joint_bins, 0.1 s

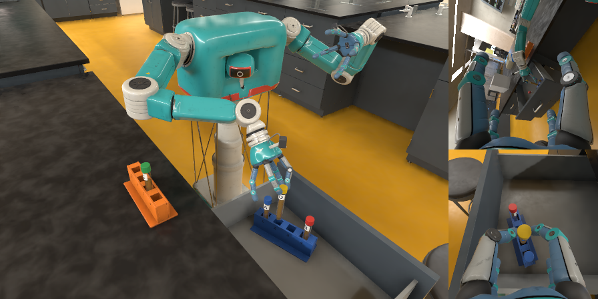R joints 66 60 -65 100 -136 62 19, 622 -274 923, 70 0 -71, -49 -72 -49, 74, tips 0 -18 124, 22 0 124, 0 70 123, -70 0 123. L joints 44 41 -4 116 -70 71 -134, 414 121 1150, 5 -98 -21, -95 2 -32, 126, tips 0 73 123, 73 0 123, 0 -73 123, -73 0 123. Torso joints 408. Camera 1008 -712 1440, -68 46 -57, 56 83 0

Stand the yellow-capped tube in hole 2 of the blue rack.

128 128 128 129 128 128 128 120 128 128 128 128 128 128 128 128 128 128 128 128 128 128 128 128 128 128 128 255 128 128 128 128 128 128 128 128 128 128 128 128 128
